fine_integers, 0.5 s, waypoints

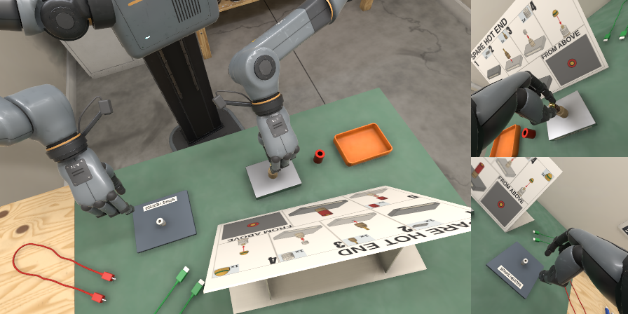R 482 -301 148, 5 -1 -100, 100 -8 5, 20, tips 17 21 124, 26 71 125, 6 44 75, -13 40 67. L 561 25 88, 4 -2 -100, -99 11 -4, 0, tips 15 -35 123, 24 -58 125, 6 -45 64, -13 -42 57. Base. Camera 782 -133 653, -45 14 -88, 50 86 -11
48233,-30136,14800,22788,21008,416,1970,1720,2131,12393,2571,7109,12501,560,4395,7501,-1307,3992,6711,56093,2543,8811,-20827,23247,-659,0,1545,-3549,12297,2444,-5758,12470,560,-4479,6380,-1349,-4212,5681,0,0,0

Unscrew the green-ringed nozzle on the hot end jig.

48165,-30135,14837,22786,21006,428,1976,1708,2137,12396,2574,7051,12531,560,4421,7505,-1309,3992,6722,55879,2642,8802,-26187,16575,-402,41,1891,-4704,11947,2340,-4320,11882,560,-4488,6382,-1332,-4177,5697,-5,0,-4
